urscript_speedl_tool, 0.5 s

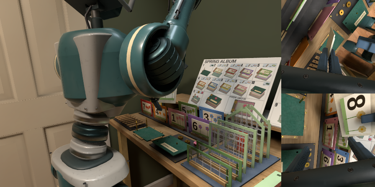R 95 219 871, 34 76 55, 44 -65 62, 94. L 138 190 993, -18 93 -33, -52 -37 -77, 5. Base. Camera 409, -2 20 98, 100 7 0

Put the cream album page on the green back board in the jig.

speedl(in_tool([0.093, 0.069, 0.001, -0.58, 0.16, -0.23]), a=5) # right
rq_move(37) # right
speedl(in_tool([0.023, 0.068, 0.024, -0.24, 0.07, -0.26]), a=5) # left
rq_move(255) # left
set_base([0.000, 0.000, 0.000])
